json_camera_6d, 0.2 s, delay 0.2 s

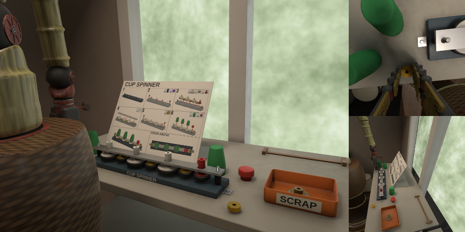R -361 142 878, 4 98 21, 81 9 -58, 27. Camera 338, -4 -98 -21
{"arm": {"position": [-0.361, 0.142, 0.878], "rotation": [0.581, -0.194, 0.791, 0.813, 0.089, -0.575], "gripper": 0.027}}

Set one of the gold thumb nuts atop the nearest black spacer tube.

{"arm": {"position": [-0.361, 0.143, 0.878], "rotation": [0.580, -0.195, 0.791, 0.813, 0.091, -0.575], "gripper": 0.021}}
